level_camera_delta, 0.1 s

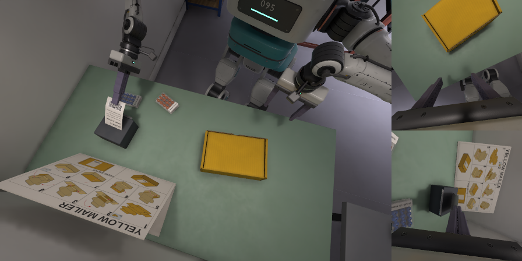R -295 611 337, -34 50 -80, -19 -87 -46, 0. L 302 609 300, 0 100 0, -82 0 57, 90. Base. Camera 1501, 0 94 34, 100 0 0

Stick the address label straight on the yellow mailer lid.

R500467500500500500500 L500500500 B500500500
